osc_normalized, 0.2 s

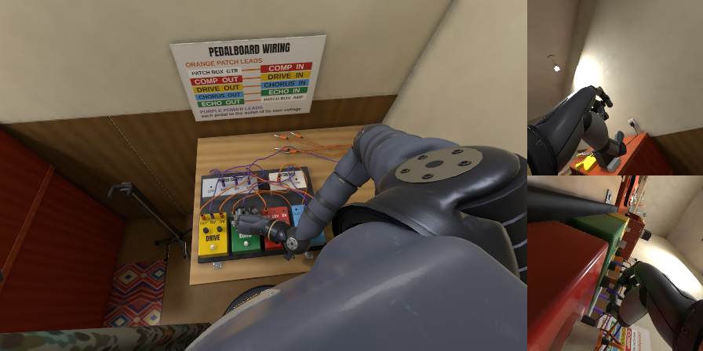R 397 -164 87, 91 -24 -34, 26 96 2, 0, tips 20 36 107, 19 54 109, 7 45 63, -10 44 55, -22 42 50. L 519 285 486, 87 0 -50, -50 0 -87, 33, tips 15 -13 110, 15 -80 110, 7 -43 74, -10 -40 66, -21 -39 60. Base. Head -36 58. Camera 103 -40 789, 43 -31 -85, -59 -81 0

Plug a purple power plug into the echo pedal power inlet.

[-0.013, -0.002, -0.003, 0.000, 0.000, 0.000, 1.00, 0.000, 0.000, 0.000, 0.000, 0.000, 0.000, 0.000, 0.000, 0.000, 0.000, 0.000, 0.000, 0.000, 0.000, 0.000, 0.000, 0.000, 0.000, 0.000, 0.000, 0.000, 0.29, 0.000, 0.000, 0.000, 0.000, 0.000, 0.000, 0.000, 0.000, 0.000, 0.000, 0.000, 0.000, 0.000, 0.000, 0.000, 0.000, 0.000, 0.000, 0.000, 0.000]
